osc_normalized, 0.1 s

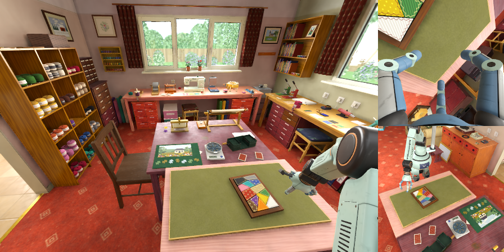R 475 -406 147, 34 -28 -90, 23 -90 37, 85, tips 0 -50 147, 44 25 147, -44 26 146. Base. Head -6 30. Camera 59 201 794, 86 -9 -50, -10 -99 0

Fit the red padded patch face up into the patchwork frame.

done
